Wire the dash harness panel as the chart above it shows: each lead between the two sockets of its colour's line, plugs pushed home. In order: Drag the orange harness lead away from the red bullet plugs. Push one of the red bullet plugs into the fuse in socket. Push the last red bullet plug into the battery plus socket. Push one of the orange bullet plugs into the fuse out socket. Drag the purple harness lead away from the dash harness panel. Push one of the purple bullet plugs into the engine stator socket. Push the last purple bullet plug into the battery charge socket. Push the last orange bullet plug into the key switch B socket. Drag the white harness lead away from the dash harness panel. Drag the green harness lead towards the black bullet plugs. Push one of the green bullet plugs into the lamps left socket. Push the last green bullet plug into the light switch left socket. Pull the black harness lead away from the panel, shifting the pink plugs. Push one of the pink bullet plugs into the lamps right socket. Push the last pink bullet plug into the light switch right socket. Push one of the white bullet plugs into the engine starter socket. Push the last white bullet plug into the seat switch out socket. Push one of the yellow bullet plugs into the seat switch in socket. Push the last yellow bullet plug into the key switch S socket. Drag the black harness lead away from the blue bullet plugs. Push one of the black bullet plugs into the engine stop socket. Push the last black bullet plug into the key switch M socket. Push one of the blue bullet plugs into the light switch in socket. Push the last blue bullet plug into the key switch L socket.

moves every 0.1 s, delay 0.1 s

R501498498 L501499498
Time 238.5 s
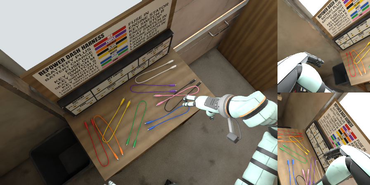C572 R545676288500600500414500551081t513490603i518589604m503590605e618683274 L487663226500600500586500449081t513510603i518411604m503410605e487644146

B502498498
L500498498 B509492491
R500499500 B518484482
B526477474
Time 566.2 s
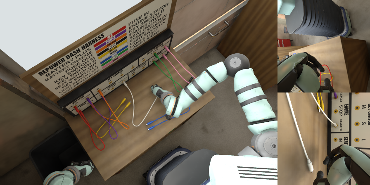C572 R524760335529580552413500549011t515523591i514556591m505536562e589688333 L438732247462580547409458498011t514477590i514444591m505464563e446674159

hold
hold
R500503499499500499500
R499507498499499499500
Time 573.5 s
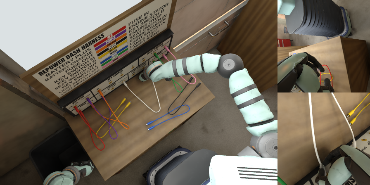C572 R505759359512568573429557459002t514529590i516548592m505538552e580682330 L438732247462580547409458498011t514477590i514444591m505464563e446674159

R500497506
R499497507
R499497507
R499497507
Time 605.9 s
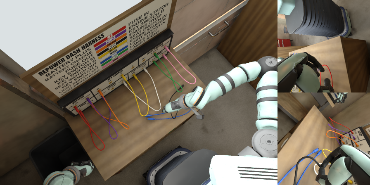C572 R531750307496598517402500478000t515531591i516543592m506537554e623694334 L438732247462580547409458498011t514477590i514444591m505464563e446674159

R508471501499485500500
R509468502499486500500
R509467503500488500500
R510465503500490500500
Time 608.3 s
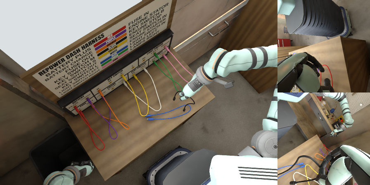C572 R540700310490599514422500437000t515532591i517544592m506537555e633668328 L438732247462580547409458498011t514477590i514444591m505464563e446674159

hold
hold
hold
hold
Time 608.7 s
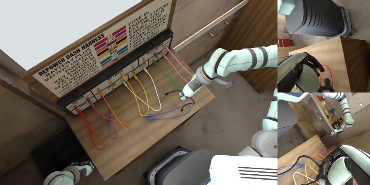C572 R540700310490599514422500437000t515532591i517544592m506537555e633668328 L438732247462580547409458498011t514477590i514444591m505464563e446674159

hold
hold
hold
hold
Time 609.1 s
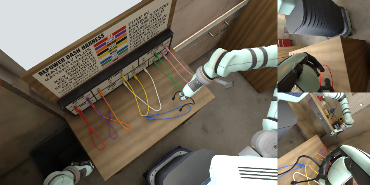C572 R540700310490599514422500437000t515532591i517544592m506537555e633668328 L438732247462580547409458498011t514477590i514444591m505464563e446674159

hold
hold
hold
hold
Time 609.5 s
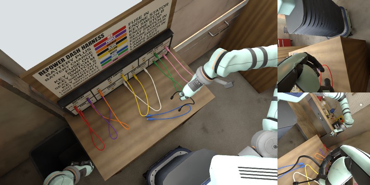C572 R540700310490599514422500437000t515532591i517544592m506537555e633668328 L438732247462580547409458498011t514477590i514444591m505464563e446674159

hold
hold
hold
hold
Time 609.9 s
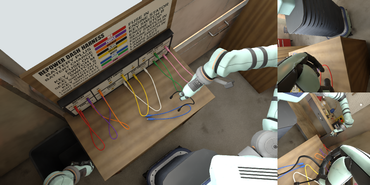C572 R540700310490599514422500437000t515532591i517544592m506537555e633668328 L438732247462580547409458498011t514477590i514444591m505464563e446674159

hold
hold
hold
R498499497500499500500
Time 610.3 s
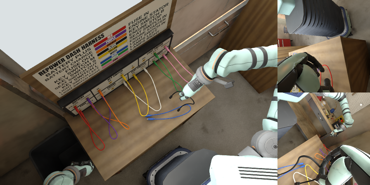C572 R540700310490599514422500437000t515532591i517544592m506537555e633668328 L438732247462580547409458498011t514477590i514444591m505464563e446674159

R495499493500498499500
R492500490499498497500
R488501488498497497500
R484502484498497497500
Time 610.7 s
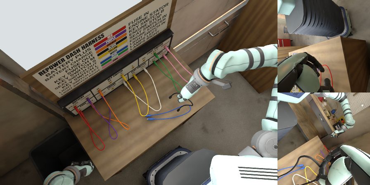C572 R538700307492599513424502435000t515532591i517544592m506537555e629668330 L438732247462580547409458498011t514477590i514444591m505464563e446674159

R481504481498497497500
R477507477498497496500
R472510473498498496500e458499504
R469513470498499497500t500505498i500496498e455500501
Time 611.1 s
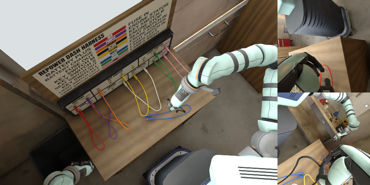C572 R529702299497600509427504432000t515532591i517544592m506537555e615668332 L438732247462580547409458498011t514477590i514444591m505464563e446674159

R467516469497499497500t501506497i501495497m500500499e453504499
R465519468497500498500i501494497m500500498
R464522468497501499500t501507496i501494496
R465525468497502499500t501508496i500493496
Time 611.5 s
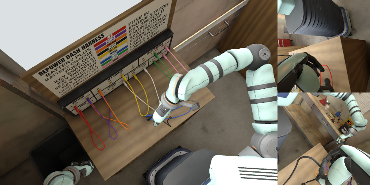C572 R516709287503600506428506430000t515532591i517544592m506537555e594669332 L438732247462580547409458498011t514477590i514444591m505464563e446674159

R466528469497503500500i500493495
R467531471497503500500
R469533472496503500500m500501499
R471536474496504500500
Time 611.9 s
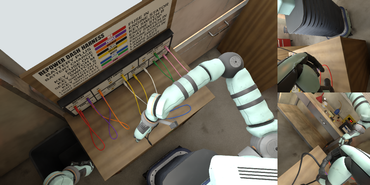C572 R500721273506600501427505432000t515532591i517543592m506537553e574675327 L438732247462580547409458498011t514477590i514444591m505464563e446674159

R473538477497504500500e470524483
R477540480497503500500e474526483
R480540482497503500500
R484539485497504500500
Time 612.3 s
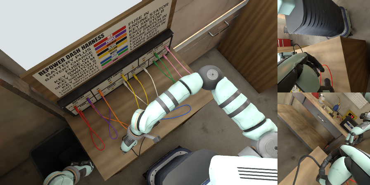C572 R486740261509599495423503436000t514532591i516543592m506538553e560686319 L438732247462580547409458498011t514477590i514444591m505464563e446674159

R487536488497503500500
R490532491498502501500
R493528494498503501500
R495522496
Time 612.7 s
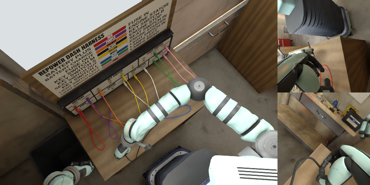C572 R479757255510599490421502439000t514532591i516543592m506538553e554698312 L438732247462580547409458498011t514477590i514444591m505464563e446674159

R497517497499501500500
R499512498499501500500t501507496i501494496
R500508499t501505497i501496498
R501504499m500499501
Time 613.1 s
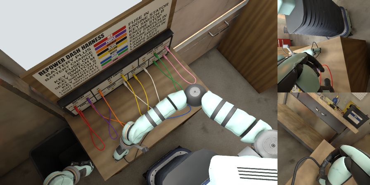C572 R477765254510599488419501441000t514532591i516543592m506538553e552705309 L438732247462580547409458498011t514477590i514444591m505464563e446674159

Rt501504498m500499502
hold
hold
Rm500500501
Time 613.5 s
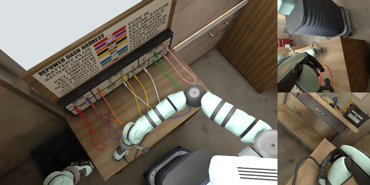C572 R477767253509599488419500441000t515532591i516543592m506537554e552706309 L438732247462580547409458498011t514477590i514444591m505464563e446674159

hold
R502498500
hold
R501498500
R501498500
hold
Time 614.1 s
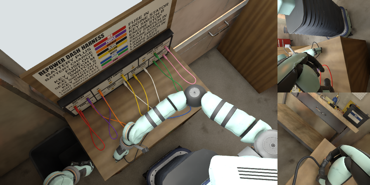C572 R477766254509599488419500441000t515532591i516543592m506537555e553705309 L438732247462580547409458498011t514477590i514444591m505464563e446674159

Ri500497498
R501498499t500497505i498504506m499500502
R500497498t500482513i496524514m499500505
R499497498t500466513i496535513m500500503
R499497498i498534506m500500502
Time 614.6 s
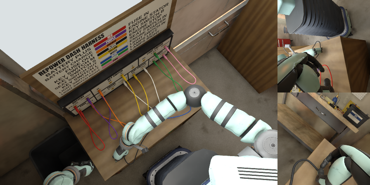C572 R477766253509599488419500441003t515528597i514549599m505537557e552705309 L438732247462580547409458498011t514477590i514444591m505464563e446674159

R499500498t499478501i500527500m500500502
R498501499t499485498i501517497m500499504
R499500499t498488498i501504499
R499498498t497492498i500497501m500500502
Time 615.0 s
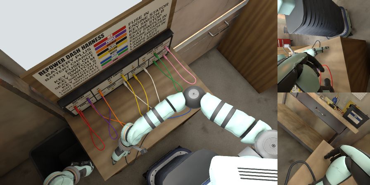C572 R475765252510599488419501441052t515497605i513587605m505537560e551705308 L438732247462580547409458498011t514477590i514444591m505464563e446674159

R499497498t499501500i500499500
R500497498t500511502i500496501m500500499
R499497498t500516503i500492502m500500497
R499497498t500515502i500491502
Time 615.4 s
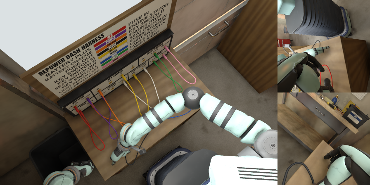C572 R474765252509599488419500441053t513493604i513582606m505537562e550705307 L438732247462580547409458498011t514477590i514444591m505464563e446674159

R499497498t500510501i500493501m500500497
R499497498t500492499i500507498m500500502
R499497498m500500503
R499497498
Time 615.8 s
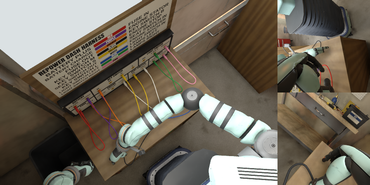C572 R473765251510599488419500441037t513506606i513574607m505536559e550705306 L438732247462580547409458498011t514477590i514444591m505464563e446674159

R500497498
R501496499
R502495500
R503494501
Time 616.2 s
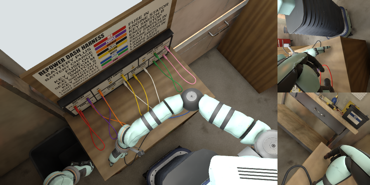C572 R473764250509599488419500441052t512496605i513583605m505536562e549705305 L438732247462580547409458498011t514477590i514444591m505464563e446674159

R504493502
R504492502
R504491502
R504490502
